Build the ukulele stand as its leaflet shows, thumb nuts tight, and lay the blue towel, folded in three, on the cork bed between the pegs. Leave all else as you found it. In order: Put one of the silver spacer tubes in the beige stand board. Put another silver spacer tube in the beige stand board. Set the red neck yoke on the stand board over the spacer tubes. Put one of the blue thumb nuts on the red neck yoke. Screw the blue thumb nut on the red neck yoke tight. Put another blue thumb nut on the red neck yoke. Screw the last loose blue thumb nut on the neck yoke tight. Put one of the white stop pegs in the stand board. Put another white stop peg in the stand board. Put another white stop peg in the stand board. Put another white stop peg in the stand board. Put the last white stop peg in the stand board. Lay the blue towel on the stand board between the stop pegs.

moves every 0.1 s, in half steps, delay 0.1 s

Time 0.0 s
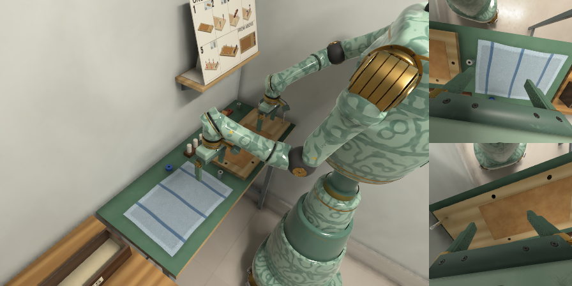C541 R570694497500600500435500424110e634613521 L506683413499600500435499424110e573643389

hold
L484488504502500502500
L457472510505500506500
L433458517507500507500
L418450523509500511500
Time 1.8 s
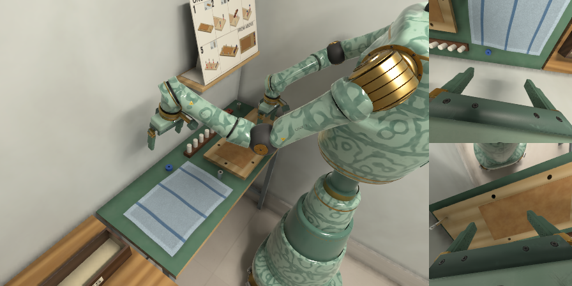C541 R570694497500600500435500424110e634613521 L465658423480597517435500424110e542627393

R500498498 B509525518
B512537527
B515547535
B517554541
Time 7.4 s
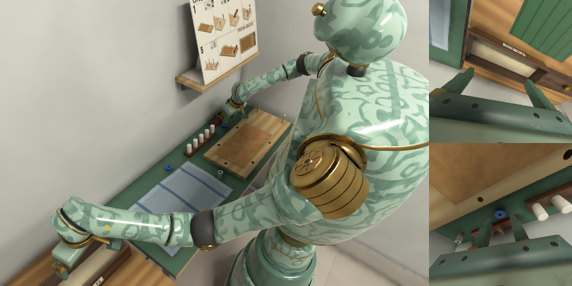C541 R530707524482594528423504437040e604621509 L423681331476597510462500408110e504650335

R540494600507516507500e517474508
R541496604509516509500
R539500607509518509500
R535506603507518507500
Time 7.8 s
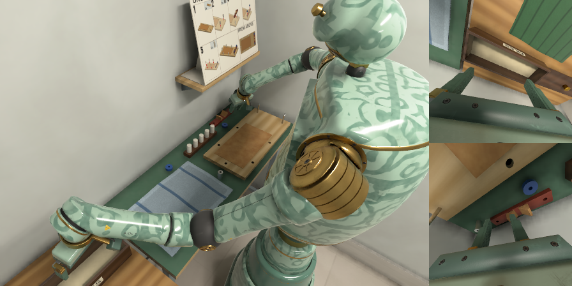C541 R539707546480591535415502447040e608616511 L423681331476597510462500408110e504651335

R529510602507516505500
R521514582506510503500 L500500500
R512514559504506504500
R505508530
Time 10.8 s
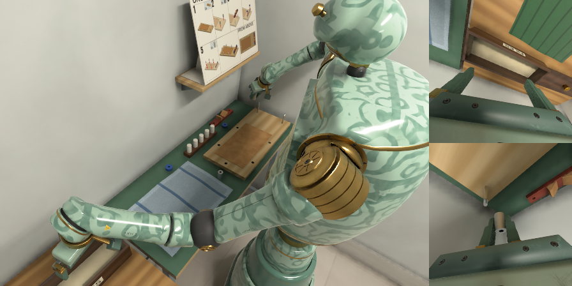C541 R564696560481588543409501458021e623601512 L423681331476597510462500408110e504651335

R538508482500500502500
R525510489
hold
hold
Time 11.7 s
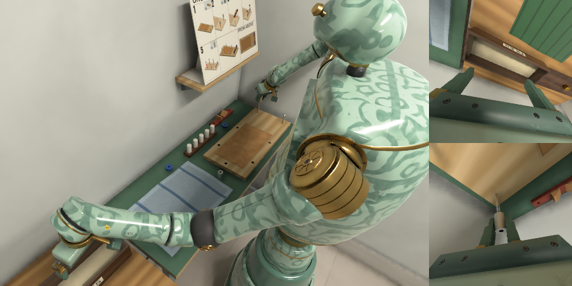C541 R571697557480588542409500458021e626595511 L423681331476597510462500408110e504651335

R500510502
R500512500
R500512500
R502510500
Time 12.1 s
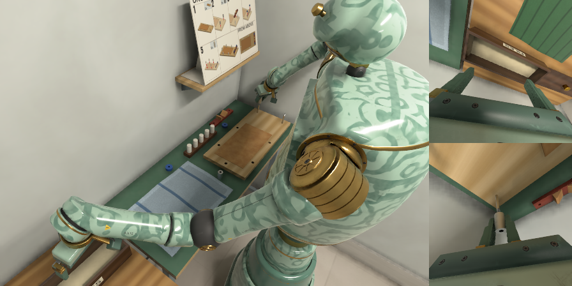C541 R571700557480588542409500458021e625597511 L423681331476597510462500408110e504651335

R502510500
R500510500
R500510500
R500510498
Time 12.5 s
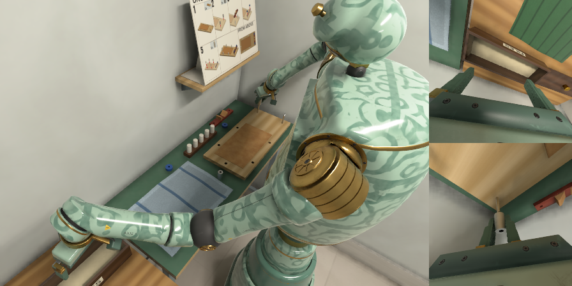C541 R571702557480588542409500458021e625599511 L423681331476597510462500408110e504651335

R500510500
R502510500
R502510500
R500500500
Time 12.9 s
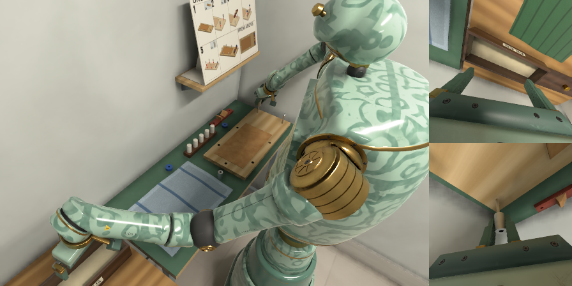C541 R571703557480588543409500458021e624601511 L423681331476597510462500408110e504651335

hold
hold
hold
hold
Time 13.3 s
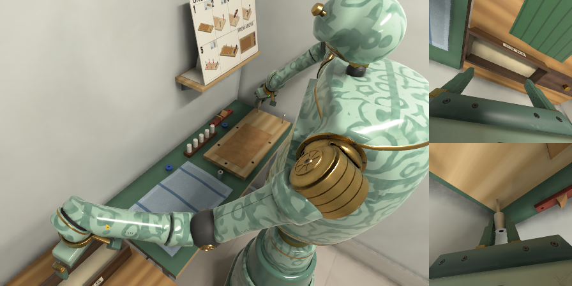C541 R571704557480588542409500458021e624601511 L423681331476597510462500408110e504651335

hold
hold
R500500500500500498500
R500502500
hold
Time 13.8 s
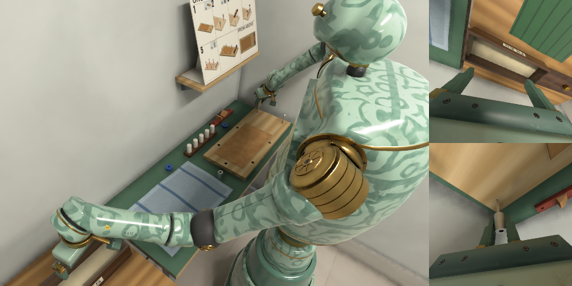C541 R571704557481589542409501458021e624601511 L423681331476597510462500408110e504651335

R502502498
R502502498
R502502498
R502502500
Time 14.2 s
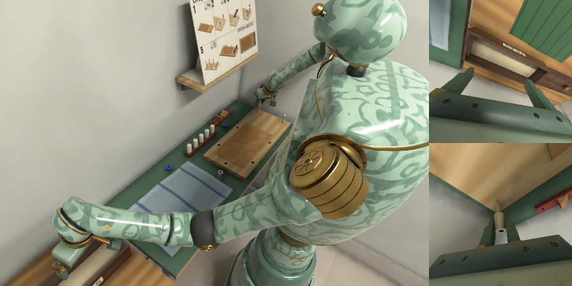C541 R571704557481589542409501458021e624601511 L423681331476597510462500408110e504651335

hold
R500500500
R500500500
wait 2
R500518500
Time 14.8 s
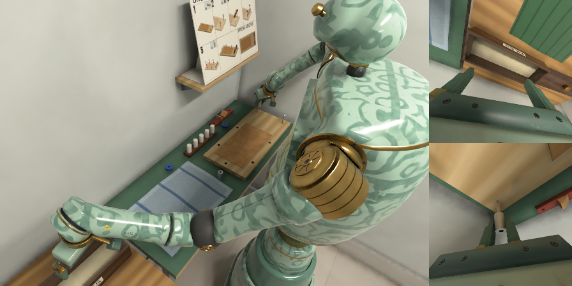C541 R571705557481589542409501458021e624602511 L423681331476597510462500408110e504651335

R500538500
R500546500
R502540500
R500530498
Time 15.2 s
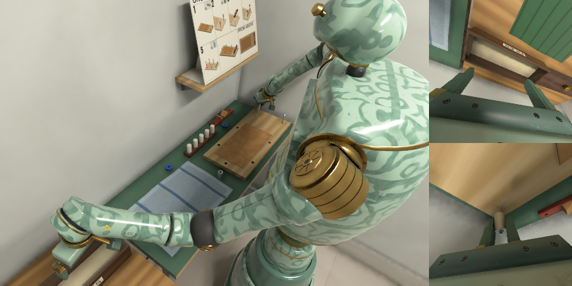C541 R571711557481589542409501458021e622607511 L423681331476597510462500408110e504651335

R500520498500500500517
hold
hold
hold
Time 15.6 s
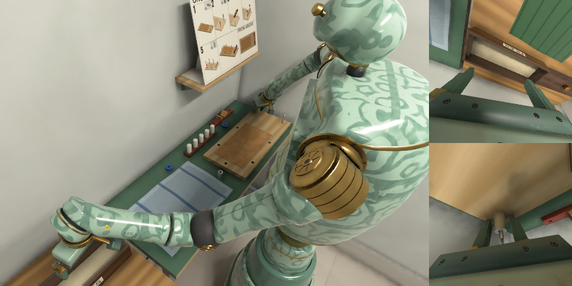C541 R571716557481589542409501458038e620611510 L423681331476597510462500408110e504651335

hold
R500500500
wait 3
R502464500498498498500
R502430500496494496500
R501416494493492493500
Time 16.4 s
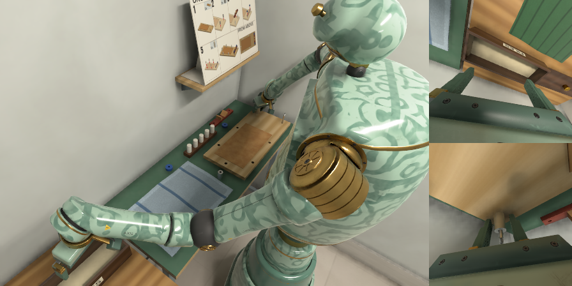C541 R571716557481589542409501458038e621609511 L423681331476597510462500408110e504651335

R498422482491492491500
R491432471491492491500
R484446457491492493500
R476464440489492493500
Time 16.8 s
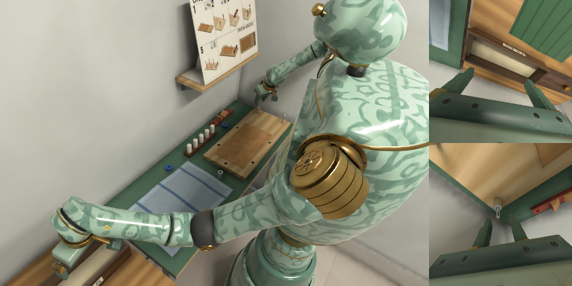C541 R570697554484592536412503452038e626596511 L423681331476597510462500408110e504651335

R470478427489492491500
R465492409489490491500
R460504400491490493503
R457514396491490493500
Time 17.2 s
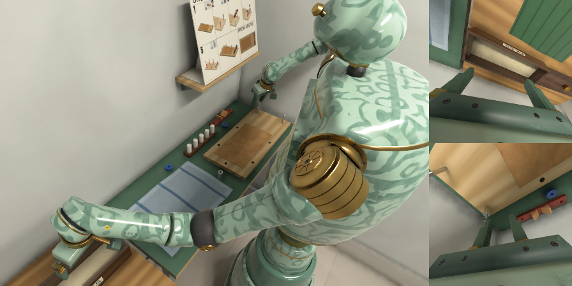C541 R564692538488595528416505446038e626594511 L423681331476597510462500408110e504651335

R455518398491488495500
R455520396491488495500
R455520396491488495500
R453518396491488495500
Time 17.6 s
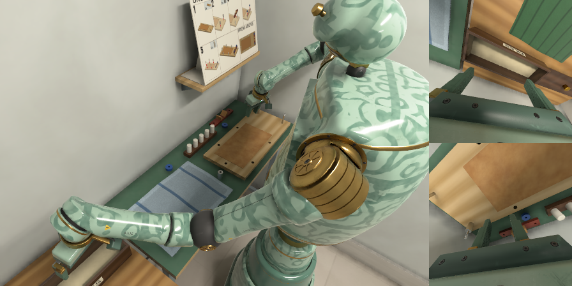C541 R555695516490597522421505439041e621603512 L423681331476597510462500408110e504651335

R453516396491488495500e451556497
R453512398491488495500e447556493
R453510398492488497500
R453510396491490495500
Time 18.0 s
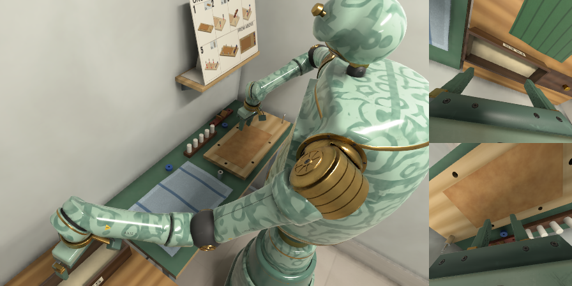C541 R544699495492599515427504432041e611616511 L423681331476597510462500408110e504651335

R453510396493490495500
R451510398493488495500
R454512400491488495500
R452516400491488495500
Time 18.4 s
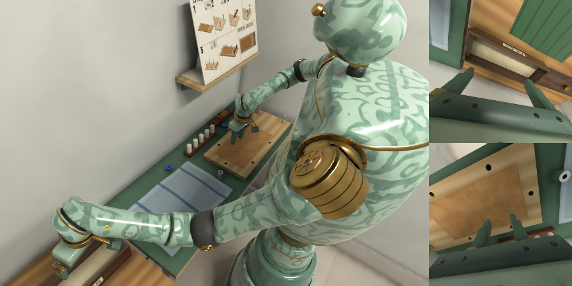C541 R534701472495599509433503426041e597629505 L423681331476597510462500408110e504651335

R454520400491488495500
R454524400491488495500
R456530404494490497500
R464530423496492498500
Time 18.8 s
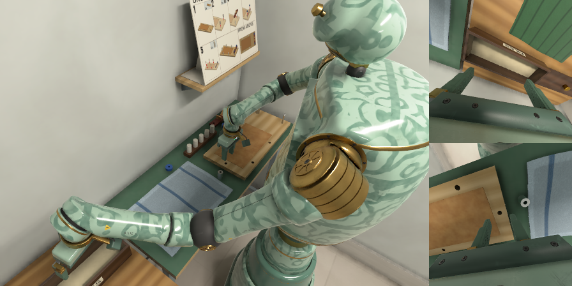C541 R524705451499600503439501420041e581640495 L423681331476597510462500408110e504651335

R474526446496494498500
R487514473
hold
hold
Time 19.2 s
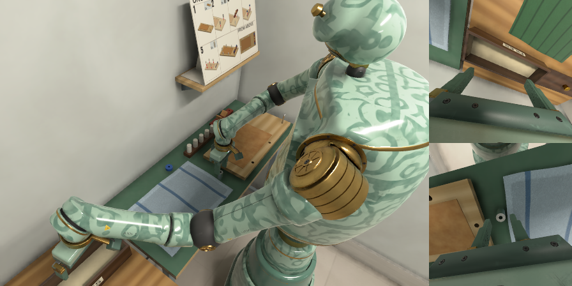C541 R518711439500600500443500418041e572645486 L423681331476597510462500408110e504651335

hold
hold
hold
R500522502
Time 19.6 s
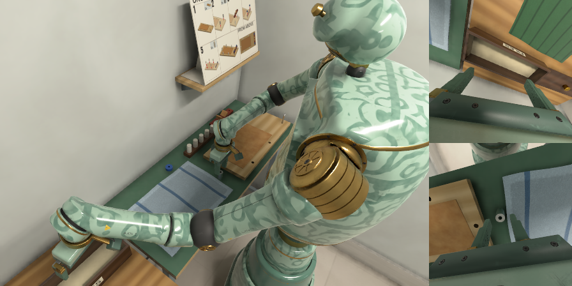C541 R518711439500600500443500418041e572645486 L423681331476597510462500408110e504651335

R500546502
R500552502
R500544500
R502526500
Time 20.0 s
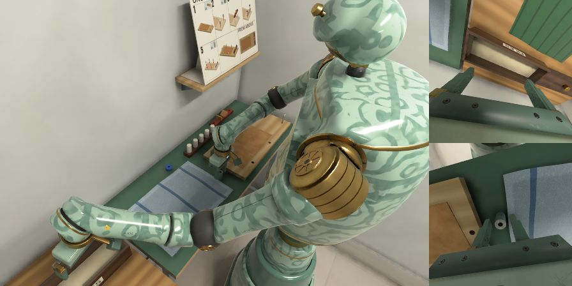C541 R518719439500600500443500418041e573648484 L423681331476597510462500408110e504651335

hold
hold
R500500500500500500460
hold
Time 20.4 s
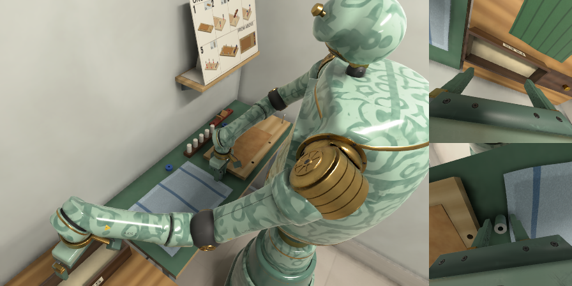C541 R518722439500600500443500418041e574649483 L423681331476597510462500408110e504651335

hold
hold
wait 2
R509476509
R518450518
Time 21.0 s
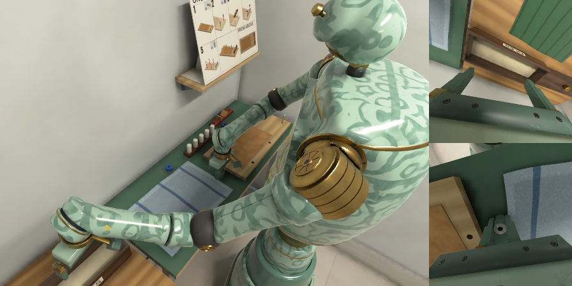C541 R518722439500600500443500418021e574649483 L423681331476597510462500408110e504651335

R532440533
R545442544500500498500
R558448556
R565456566498500498500
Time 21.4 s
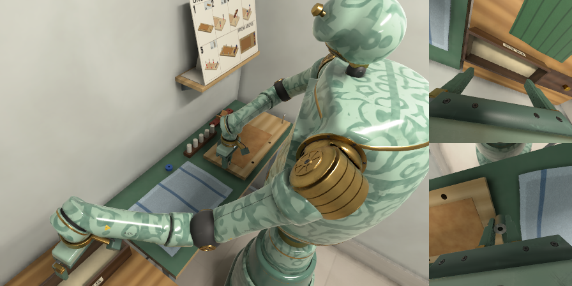C541 R526709447500600500443500418021e579643492 L423681331476597510462500408110e504651335

R572468571
R574474575
R574480575500500498500
R574484575
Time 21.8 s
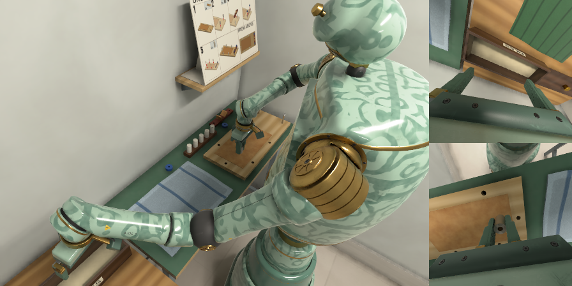C541 R541702463500600499443499418021e596632504 L423681331476597510462500408110e504651335

R572486575
R572484579
R570484577
R570482577
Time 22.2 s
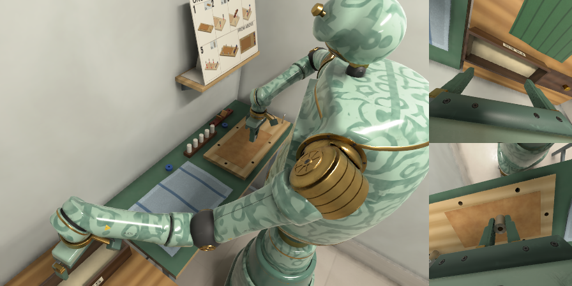C541 R556699479500600499443499418021e613616510 L423681331476597510462500408110e504651335

R568482577500502498500
R568482579
R568482579
R568482579
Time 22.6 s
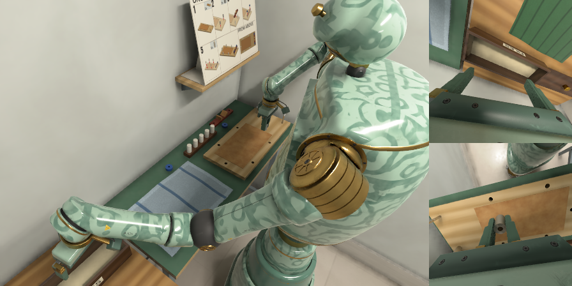C541 R571696496501600499442500418021e625598511 L423681331476597510462500408110e504651335

R569484581502500500500
R569488583
R569494581
R567500584502500502500
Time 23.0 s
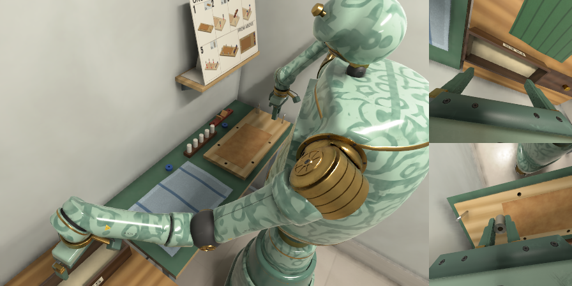C541 R584693511501600499443500418021e630583509 L423681331476597510462500408110e504651335

R565510582e513490493
R562518578
R549522561
R535522545502498502500
